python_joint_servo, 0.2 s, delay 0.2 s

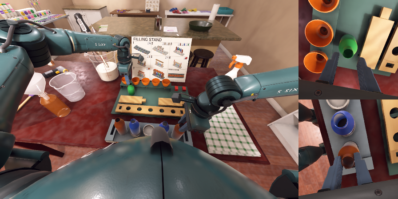R joints 112 45 -120 138 -89 57 -1, 297 -110 136, 1 22 -98, 100 -1 1, 22. L joints 101 23 -118 67 -70 73 -52, 578 172 125, 0 -1 -100, -100 0 0, 34. Torso joints 490. Base. Head 5 50. Camera 106 7 514, 64 6 -76, 9 -100 0
right.servo_j([1.961, 0.784, -2.090, 2.402, -1.557, 0.994, -0.020])
right.gripper.move(0.022)
left.servo_j([1.768, 0.408, -2.058, 1.161, -1.224, 1.277, -0.912])
left.gripper.move(0.034)
torso.move(0.490)
base.move(0.000, 0.000, 0.000)
head.move(0.087, 0.868)

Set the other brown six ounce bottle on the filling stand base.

right.servo_j([1.959, 0.784, -2.090, 2.402, -1.560, 0.993, -0.019])
right.gripper.move(0.019)
left.servo_j([1.760, 0.407, -2.059, 1.158, -1.227, 1.271, -0.913])
